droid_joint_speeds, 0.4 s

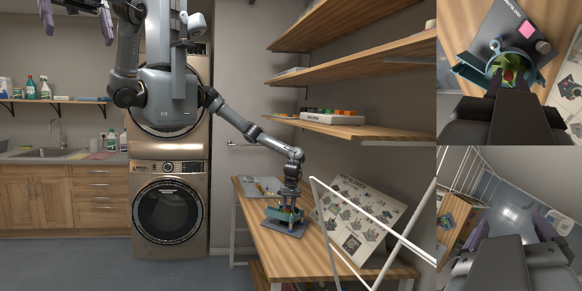R joints 153 -1 114 79 75 41 -165, 508 -500 1645, 43 0 -90, 0 -100 0, 94. L joints 42 33 -39 48 -74 -40 -148, 535 381 986, -1 0 -100, 76 65 0, 31. Torso joints 778. Base. Camera 1054 -633 1515, -71 68 -19, 69 72 3

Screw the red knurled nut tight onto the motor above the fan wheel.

[0.00, 0.00, 0.00, -0.01, 0.00, 0.01, 0.00, 0.00, -0.18, -0.12, 0.54, 0.01, -0.03, -0.41, 1.91, 0.67, -0.002, 0.000, 0.000, 0.000]
